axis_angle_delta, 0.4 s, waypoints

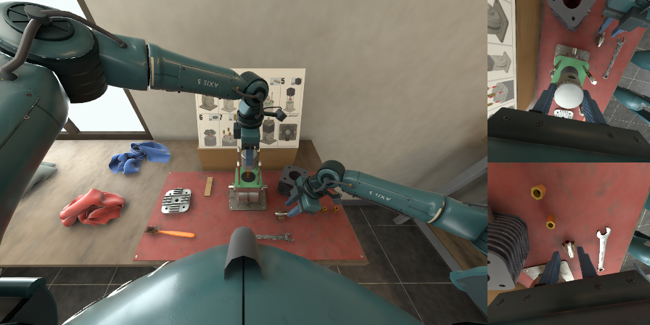R 397 -167 56, 1 34 -94, -100 1 -1, 32. L 488 -17 233, 1 1 -100, -100 0 -1, 49. Base. Head 0 46. Camera 110 0 591, 70 0 -72, 0 -100 0

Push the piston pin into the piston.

right position: 0.0 -0.1 -3.0; rotation: 0.00 0.13 0.99 0.5
left position: 0.0 0.0 -2.3; rotation: 0.07 0.09 -0.99 0.5; gripper: 3.8
base: 0.0 0.0 0.0
